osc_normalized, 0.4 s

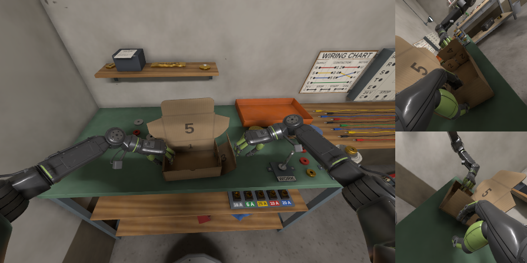R 503 -221 69, -2 37 -93, -1 93 37, 36, tips 15 22 124, 24 72 125, 7 72 125, -10 40 66, -21 39 60. L 488 115 50, 4 -29 -96, -8 95 -29, 26, tips 15 -26 124, 24 -67 125, 6 -67 125, -10 -40 66, -22 -39 60. Base. Camera 105 -5 594, 72 -3 -69, -5 -100 0

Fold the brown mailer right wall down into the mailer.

[0.001, 0.060, -0.012, 0.044, -0.001, 0.014, 0.26, 0.000, 0.000, 0.000, 0.000, 0.000, 0.000, 0.000, 0.000, 0.000, 0.000, 0.000, 0.000, 0.000, 0.000, 0.000, 0.000, 0.000, 0.000, 0.000, 0.000, 0.000, 0.46, 0.000, 0.000, 0.000, 0.000, 0.000, 0.000, 0.000, 0.000, 0.000, 0.000, 0.000, 0.000, 0.000, 0.000, 0.000, 0.000, 0.000, 0.000]
